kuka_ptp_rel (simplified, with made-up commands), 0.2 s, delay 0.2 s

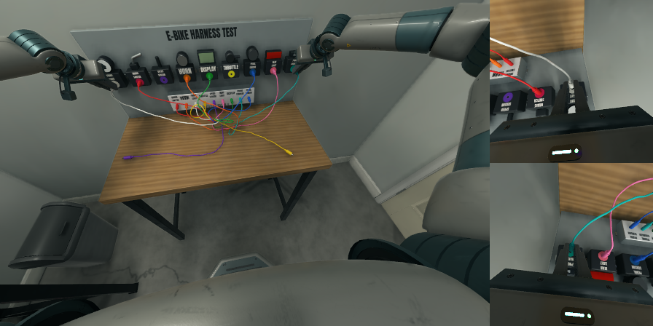R joints 112 47 -121 85 -107 42 -130, 852 -378 210, 71 1 -71, -1 100 0, 12. L joints 110 50 -117 85 72 -44 47, 845 405 210, 70 0 -71, -1 100 0, 12. Torso joints 690. Base. Camera 129 -13 556, 58 -10 -81, -17 -99 0

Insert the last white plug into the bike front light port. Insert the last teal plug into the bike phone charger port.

R: PTP_REL {A1 -0.77, A2 -1.16, A3 0.38, A4 -2.49, A5 1.43, A6 -0.47, A7 -1.72}
R: GRIP(0.0)
L: PTP_REL {A1 -0.79, A2 -1.30, A3 0.47, A4 -2.66, A5 1.36, A6 0.45, A7 -1.70}
L: GRIP(0.0)
